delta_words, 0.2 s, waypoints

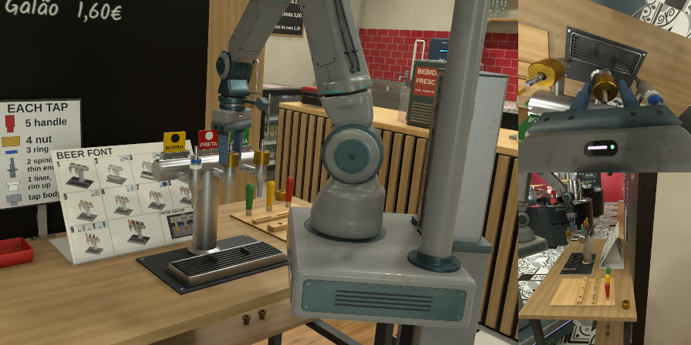R -54 291 1300, 0 100 0, -51 0 -86, 51. Base. Camera 581, 1 24 97, 100 -6 0

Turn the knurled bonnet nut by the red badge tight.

R right 0 ccw 30
